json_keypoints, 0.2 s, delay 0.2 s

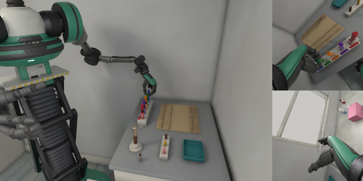R 535 -148 435, 59 79 17, 79 -53 -30, 96, tips 15 -12 123, 21 106 124, 4 106 125, -13 107 122, -28 104 102. L 255 537 116, -25 -11 -96, -86 -44 28, 8, tips 16 -36 123, 24 -60 125, 6 -59 124, -9 -40 62, -21 -40 55. Base. Camera 931 -231 610, -65 64 -42, 71 70 -4
{"right": {"points": [464.4, -242.8, 414.3, 489.0, -117.6, 452.8, 581.1, -178.6, 417.4], "thumb": [15.0, -12.0, 123.1], "index": [21.1, 105.6, 124.2], "middle": [3.9, 106.2, 125.3], "ring": [-12.5, 106.7, 121.6], "little": [-28.1, 104.4, 102.2]}, "left": {"points": [285.5, 550.6, 231.1, 243.2, 531.0, 119.7, 267.2, 543.3, 111.9], "thumb": [15.7, -36.3, 123.4], "index": [23.5, -59.8, 124.6], "middle": [5.9, -58.9, 124.5], "ring": [-9.5, -40.0, 61.6], "little": [-20.6, -39.6, 55.5]}, "base": [0.0, 0.0, 0.000]}

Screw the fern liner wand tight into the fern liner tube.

{"right": {"points": [464.3, -243.2, 414.3, 489.0, -118.0, 452.8, 581.0, -179.1, 417.4]}, "left": {"points": [283.7, 520.7, 231.4, 246.5, 542.1, 118.9, 263.3, 532.8, 113.3], "thumb": [15.9, -51.6, 117.6], "index": [22.2, -51.3, 122.1], "middle": [6.1, -51.0, 121.0], "ring": [-9.5, -40.0, 58.6], "little": [-20.6, -39.8, 52.9]}, "base": [0.1, 0.0, 0.000]}
